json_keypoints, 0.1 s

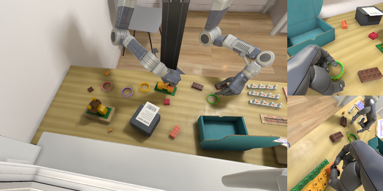R 387 21 828, -2 0 -100, -16 99 0, 4, tips 18 33 106, 18 58 108, 6 44 63, -10 42 56, -22 42 51. L 393 277 820, -13 -55 -82, -97 24 -1, 23, tips 16 -20 124, 15 -74 126, 6 -43 74, -10 -40 66, -21 -39 59. Base. Camera 869 -10 1521, -48 -14 -87, -16 98 -7
{"right": {"points": [389.7, 20.8, 948.0, 388.7, 9.2, 828.0, 385.0, 32.5, 828.1], "thumb": [17.9, 32.9, 106.5], "index": [18.2, 58.5, 108.0], "middle": [6.5, 44.5, 63.0], "ring": [-10.4, 42.0, 55.9], "little": [-21.9, 41.6, 51.1]}, "left": {"points": [408.8, 343.6, 918.8, 372.1, 282.2, 820.0, 414.1, 271.7, 820.4], "thumb": [15.6, -20.2, 124.2], "index": [15.4, -73.7, 125.7], "middle": [6.0, -43.3, 74.3], "ring": [-10.2, -40.2, 65.9], "little": [-21.3, -38.9, 59.4]}, "base": [0.0, 0.0, 0.000]}

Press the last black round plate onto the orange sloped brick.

{"right": {"points": [389.9, 21.0, 947.2, 388.7, 11.2, 827.2, 385.6, 31.0, 827.3], "thumb": [18.3, 38.1, 102.9], "index": [19.2, 51.7, 104.5], "middle": [6.5, 44.5, 62.9], "ring": [-10.6, 42.2, 55.8], "little": [-21.5, 41.6, 50.9]}, "left": {"points": [408.5, 343.4, 918.8, 372.0, 282.1, 820.0, 413.6, 271.7, 820.4], "thumb": [15.5, -20.3, 124.2], "index": [15.4, -73.2, 125.7], "middle": [6.0, -43.5, 74.5], "ring": [-10.3, -40.3, 65.4], "little": [-21.6, -38.8, 59.3]}, "base": [0.0, -0.2, 0.000]}
